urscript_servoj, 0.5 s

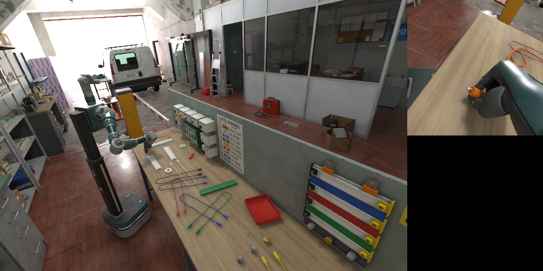R joints -43 44 29 111 -87 82 113, 212 -324 877, -25 16 -95, 48 88 2, 0, tips 11 44 122, 17 50 124, 7 45 63, -10 43 56, -22 42 51. Torso joints 800. Base. Camera -813 -1711 1763, 74 51 -44, 52 -85 -11
servoj([-0.7499, 0.7719, 0.5069, 1.9306, -1.5118, 1.4323, 1.9801])
rq_move(255)
set_thumb([0.011, 0.044, 0.122])
set_index([0.017, 0.050, 0.124])
set_middle([0.007, 0.045, 0.063])
set_ring([-0.010, 0.043, 0.056])
set_little([-0.022, 0.042, 0.051])
set_torso([0.800])
set_base([0.000, 0.000, 0.0000])

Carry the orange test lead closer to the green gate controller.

servoj([-0.7447, 0.7756, 0.5045, 1.9284, -1.5102, 1.4327, 1.9834])
set_thumb([0.010, 0.044, 0.122])
set_index([0.017, 0.049, 0.124])
set_ring([-0.011, 0.042, 0.056])
set_little([-0.021, 0.041, 0.051])
